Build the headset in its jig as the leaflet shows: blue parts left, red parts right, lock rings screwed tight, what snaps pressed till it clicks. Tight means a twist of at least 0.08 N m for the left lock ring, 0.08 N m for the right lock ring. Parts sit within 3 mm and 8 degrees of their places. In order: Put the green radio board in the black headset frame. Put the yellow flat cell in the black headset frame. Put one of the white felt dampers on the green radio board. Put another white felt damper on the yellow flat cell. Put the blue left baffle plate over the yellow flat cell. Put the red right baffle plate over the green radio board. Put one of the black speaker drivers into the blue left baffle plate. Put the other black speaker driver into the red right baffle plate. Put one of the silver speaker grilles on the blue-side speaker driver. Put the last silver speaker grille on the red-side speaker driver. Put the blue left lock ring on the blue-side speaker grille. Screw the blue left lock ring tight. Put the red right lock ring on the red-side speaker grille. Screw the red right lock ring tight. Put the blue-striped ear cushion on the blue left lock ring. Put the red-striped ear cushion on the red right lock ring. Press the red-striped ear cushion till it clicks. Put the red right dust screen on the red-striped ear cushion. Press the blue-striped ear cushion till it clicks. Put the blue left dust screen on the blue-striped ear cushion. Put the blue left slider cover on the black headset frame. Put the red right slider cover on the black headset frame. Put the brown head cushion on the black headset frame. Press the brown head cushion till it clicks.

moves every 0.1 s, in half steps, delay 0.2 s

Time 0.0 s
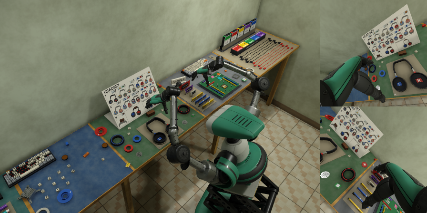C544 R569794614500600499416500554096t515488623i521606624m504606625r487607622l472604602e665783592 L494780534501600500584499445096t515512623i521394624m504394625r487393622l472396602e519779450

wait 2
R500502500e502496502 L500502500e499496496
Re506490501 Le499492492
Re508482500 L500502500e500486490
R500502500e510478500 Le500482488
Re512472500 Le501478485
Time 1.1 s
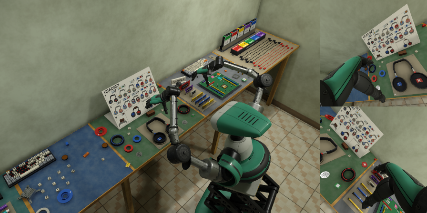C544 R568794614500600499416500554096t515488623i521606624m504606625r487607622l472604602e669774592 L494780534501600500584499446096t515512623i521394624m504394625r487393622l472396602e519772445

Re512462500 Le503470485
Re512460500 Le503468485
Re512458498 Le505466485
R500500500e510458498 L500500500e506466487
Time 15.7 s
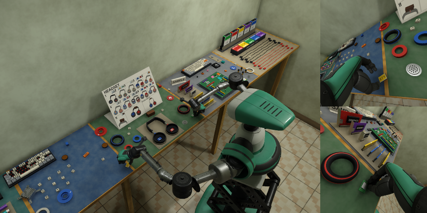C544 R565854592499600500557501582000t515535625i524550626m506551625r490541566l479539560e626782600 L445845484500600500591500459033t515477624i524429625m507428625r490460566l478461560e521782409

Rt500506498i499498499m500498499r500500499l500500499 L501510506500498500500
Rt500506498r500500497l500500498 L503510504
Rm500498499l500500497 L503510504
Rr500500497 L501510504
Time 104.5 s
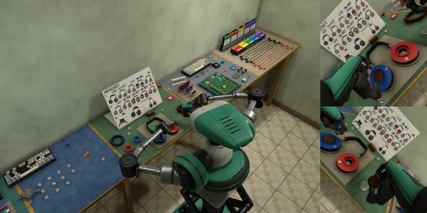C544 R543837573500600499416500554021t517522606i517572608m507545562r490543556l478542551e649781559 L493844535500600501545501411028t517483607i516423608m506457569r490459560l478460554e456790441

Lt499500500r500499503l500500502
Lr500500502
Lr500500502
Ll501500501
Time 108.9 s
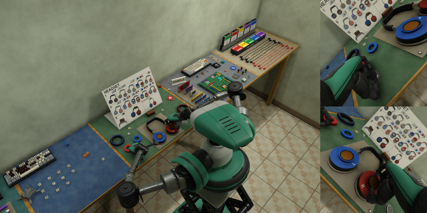C544 R518849556498600502417498555022t517522607i517571607m507545562r490543556l478542551e618778571 L461859507500600500545500411028t516483607i516423607m506457574r490460566l479461560e457792402

Rt500498500i500501500 Lt501497500i501505500
Rt499497500i500502500
R500498500t499497500i500503500 Lt500498500i500505501
R503488504t499496500i499503499 Lt500502500i500501500
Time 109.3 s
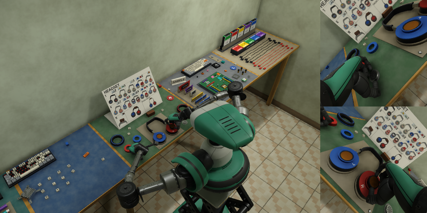C544 R518849557498600502417497555025t517520607i517573608m507545562r490543556l478542551e618777570 L461859506500600500545500411020t517478607i517429607m506457574r490460566l479461560e457792402

R505478507t499498500m500499505r500498503l500498504 Lt499500499i500503499m500500499r500500499l500500499
R508472511t500499500i500501500m500498507r500497504l500499503 Lt500495498i501506498m500500497r500500497l501500497
R509474513m500499508r500499505l501498506
R505484507m500500506r500499503 Lm500500497r500500497l501499497
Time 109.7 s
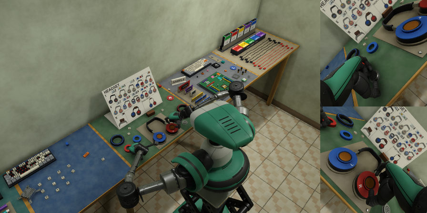C544 R519845558498600502417497555029t516517607i516576607m507544567r490541559l478540553e620776570 L461859506500600500545500411020t516479606i517430607m506457573r490460565l479461559e457792402

Rm500500505l500500503 Lm500500497r500500497l501499497
R500498500r500500502l500500502 L500498500i501507498m500500497
Rr500500502l500500502 L500490500m500500497r500500497l500500498
Rr500500502 L500468500m500500497r500500497l500500498
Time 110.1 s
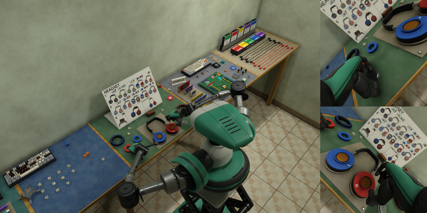C544 R520843559498600502417497555028t516517607i516577608m507544574r490540562l478540558e622776570 L461859506500600500545500411020t517478607i517430608m506457569r490460561l479460555e457792402

Rr500500502 L500446500
Rr500500502 L500436500m500500497r500499497l500499498
Rr500500502 L500442500
L500462500
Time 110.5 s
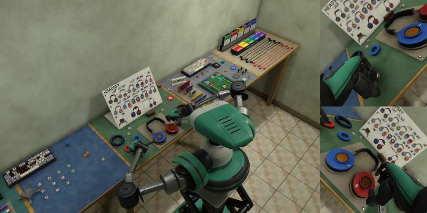C544 R520843559498600502417497555028t516517607i516577608m507544574r490540565l478539559e622776570 L461850506500600500545500411020t517478607i517430608m506457565r490460558l479460553e457789401

Lm500499498r499499499l500499499
hold
R500500500
R502500502i500501500 L502498502m500499500r500498499
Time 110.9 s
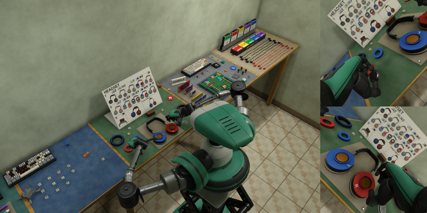C544 R520843559498600502417497555028t516517607i516577608m507544574r490540566l478539559e622776570 L461845506501600500545500411020t517478607i517430608m506456563r490458556l478459551e457788400

R514502510 L512498512
R529506523500498498500 L525496526
R553510541 L547496546502500500500e485498558
R572512558498500498500 L565492565e481496583
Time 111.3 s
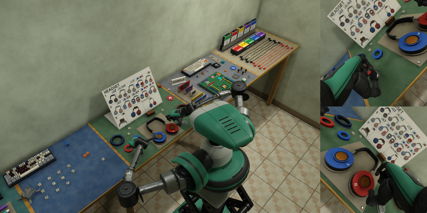C544 R523844561499600502416498555029t516517607i516577608m507544574r490540566l478539559e625777569 L463845509501600500545500411021t517478607i517430608m506455563r490457556l478458551e456789403

R582518566498500498500 L578492579
R579522564 L581490582
R564526549498500498500 L578492579502498500500
R543522535 L573492572e510504604
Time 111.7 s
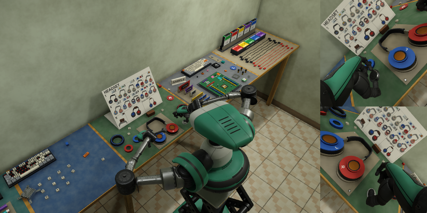C544 R538847574499600501416499554029t516517607i516577608m507544574r490540566l478539559e643782563 L478843524501600501545500411021t517478607i517430608m506455563r490457556l478458551e453789423

R522512518 L556494557e511498579
L538494538
L517498517
L505498505
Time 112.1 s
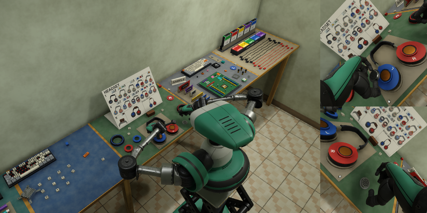C544 R544850578500600500416500554029t516517607i516577608m507544574r490540566l478539559e648784560 L490842536501600501546501411021t517478607i517430608m506455563r490457556l478458551e455789440

L500500500502500500500
hold
hold
R497510494 L506506499
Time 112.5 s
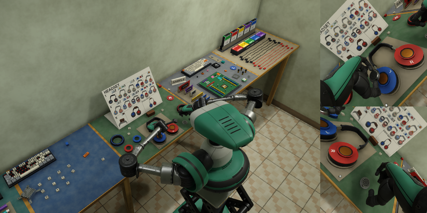C544 R544850578500600500416500555029t516517607i516577608m507544574r490540566l478539559e648784560 L491842537501600502546501411021t517478607i517430608m506455563r490457556l478458551e456789441

R493520487 L514516497500502498500
R491530485 L518526497501502496500
R492532489 L518530497
R497530494 L514526497500500498500
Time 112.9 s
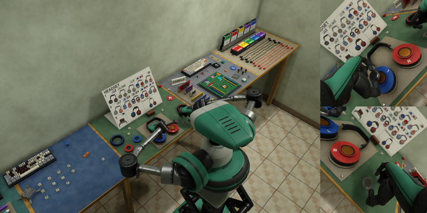C544 R543854576500600500416500554029t516517607i516577608m507544574r490540566l478539559e647784561 L493845537502600502545501411021t517478607i517430608m506455563r490457556l478458551e456791442

R500522498 L508516500500500498500
R500510500500500500500 L502508500
R500502500
hold
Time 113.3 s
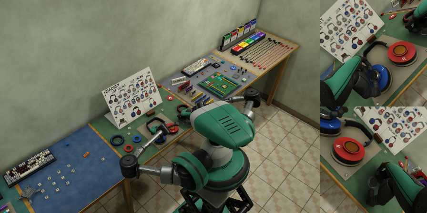C544 R542859576500600500416500554029t516517607i516577607m507544574r490540566l478539559e645785562 L495849536504600502545500411021t517478607i517430608m506455563r490457556l478458551e456793442

hold
R502502500t500503500i500497500 L500498500t499497499i501505498
R502504500t500505500i500495500 L500496500t499499500i500502500
R502506500 Lt500501500i500499500
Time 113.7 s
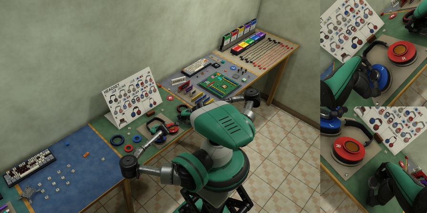C544 R542859576500600500416500554028t516517607i516577607m507544574r490540566l478539559e645785562 L495849536504600502545500411021t517478607i517430608m506455563r490457556l478458551e456793442

Rt501504500i501495500 Lt500502500i500498500
Ri501495501 Lt500503500i500497500
L498498500t499505500i499494500m500501503r500502502l500501501
Rt500502500i500495501 L496488499t499503500m500502507r500501504l500501503
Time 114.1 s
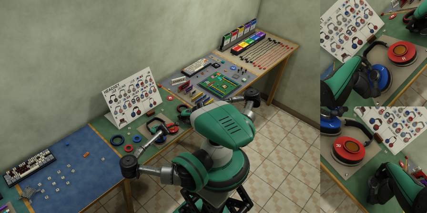C544 R542859576500600500416500554021t516521606i517572607m507544574r490540566l478539559e645785562 L495849536504600502545500411023t517480607i517428608m506455563r490457556l478458551e456793442

Rt500498500i500499500 L493476497m500502507r500502507l501503504
Rt500501499i500497499m500500499r500500499l501500499 L489472494m500501507l501501506
Rt500504498i501495498m500500497r500500497l501500497 L486474492m500500505r500500504l500500504
Rt500504499 Lr500500502l500500503
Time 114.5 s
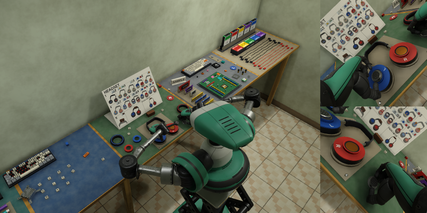C544 R542859576500600500416500554021t517521606i517570607m507544574r490540566l479539559e645785562 L493845536504600502545501411028t516483607i516423608m506457571r490459562l479461555e456792441

Rt500505499i501494499m500500497r500500497 L498494498r500500502l500500502
Rm500500497r500500497l500500498
R502502500m500500497l500500498 Lr500500502
R502494500m500500497r500500497l500501498 Lr500501501l501500501
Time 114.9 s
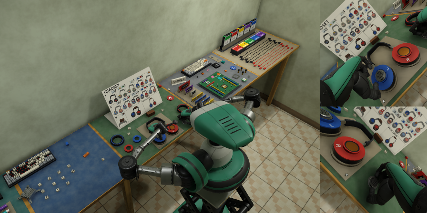C544 R542859576500600500416500554021t517522606i517571607m507544570r490540562l479539556e645785562 L492843535504600502545500411028t516483607i516423608m506457574r490459565l478461559e455791439

R502482500
R500458498t500504499m500500497r500501497l500501498e507486497
R500440498t500502499i501496498m500500497l500501498 Le500492500
R500440498t500501499i500496499m500501499r499501499l500501499
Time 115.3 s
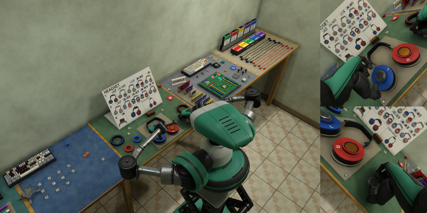C544 R542855576500600500416500555021t517522607i517571608m507544567r490540559l479540554e646784562 L492843535504600502545500411028t516483607i516423608m506457574r490460566l479461560e455791439

R500450500r499501501l500500501
R500472500m500500502
hold
hold
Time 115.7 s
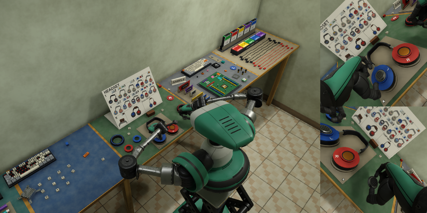C544 R542845576500600500416500555021t517521607i517571608m507544566r490541559l478541553e648782560 L492843535504600502545500411028t516483607i516423608m506457574r490460566l479461560e455790439

hold
R488498490 L485500499500492500500
R472496481 L469500500500480502500
R447492465 L443502499498464502500
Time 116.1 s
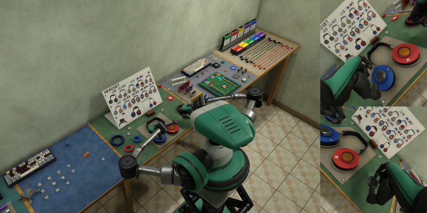C544 R542845575500600500416500555021t517521607i517571608m507544567r490542559l478541554e647781561 L492843535504600502547500412028t516483607i516423608m506457574r490460566l479461560e455790439

R428492455500500502500 L422504498498452502500
R417490447 L406504499498442500500
R419490448501500504500e410476527 L402504498498438500500e502496512
R437490459 L406502497496440503500
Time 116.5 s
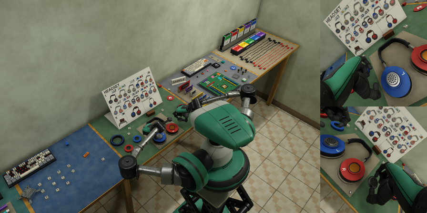C544 R528843566500600500416500554021t517521607i517571608m507544567r490542559l478541554e633778567 L477844535502600502572500431028t516483607i516423608m506457574r490460566l479461560e455791440

R460494473 L414502498496446503500
R481496487 L435500500498458502500
L457500500498470502500
L478500500
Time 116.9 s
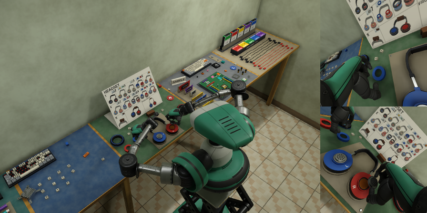C544 R519842560498600500416498554021t517521607i517571608m507544567r490542559l478541554e621775570 L459845534501600501593500463028t516483607i516423608m506457574r490460566l479461560e456790443

hold
L500500500500500500500
hold
hold
Lt501501503i500497505m500500504
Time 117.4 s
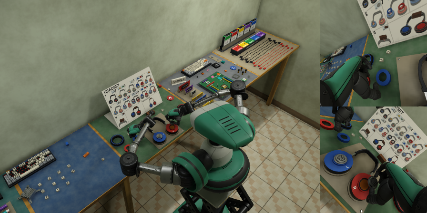C544 R519842560498600500416498554021t517521607i517571608m507544567r490542559l478541554e621775570 L456845534500600500595500469028t516483607i516423608m506457574r490460566l479461560e456790444

Lt502509512i501488514m499496522
Lt501519516i504478516m498474543
Lt498525512i505478510m500451544
Lt499519505i506488503m501450529
Lt499511500i505494499m502463508
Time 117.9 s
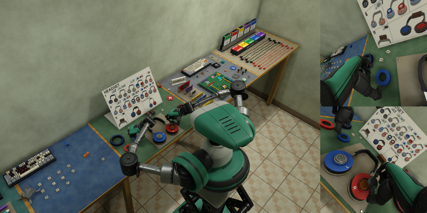C544 R519842560498600500416498554021t517521607i517571608m507544567r490542559l478541554e621775570 L456845534500600500595500469068t517501623i519400625m504434617r490460566l479461560e456790444

Lt499504499m501479500
Lm500489499
Lm500495500
hold
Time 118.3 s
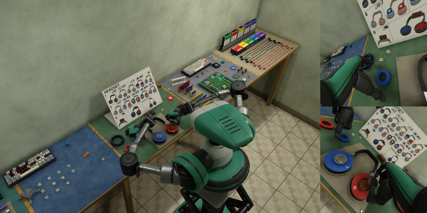C544 R519842560498600500416498554021t517521607i517571608m507544567r490542559l478541554e621775570 L456845534500600500595500469096t515512623i524395624m506395625r490460566l479461560e456790444

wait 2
R500506492 L500500500t500492501i500507501m500503500
R499516484 L500504502t500487501i500513501m500509500
R498524480 L501506506t500485501i500515501m500512500
R498528480500500502500 L501508506t500493500i500507500m500512500
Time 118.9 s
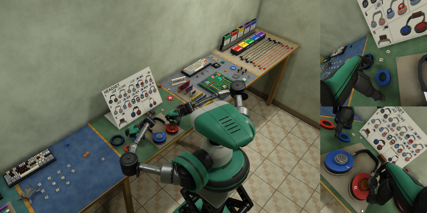C544 R519844559498600500416498554021t517521607i517571608m507544567r490542559l478541554e621776570 L456845535500600500595500469090t515505624i524402625m506397625r490460566l479461560e456791444

R499526486 L501508506t500497500m500501500
R499518494 L503510506t500492500i500505500m500502500r500500499l500500499
R500508498 L503510507t500498500i500502500m500503500r500500501l499500500
L501510506m500505500l500500501
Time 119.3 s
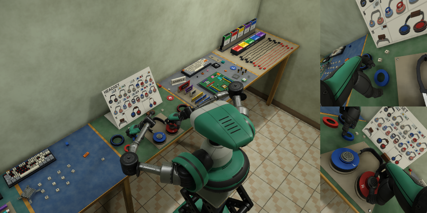C544 R518849556497600500416498554021t517521607i517571608m507544567r490542559l478541554e619778570 L457847536500600500595500469073t515496624i524410625m506405625r490460566l479461559e457792446

L501514504502500500500t500501500i500500501m500501500r500500501l500500501
L503520504t500501500i500499500m500502500
L502524502e501504504
L500522500
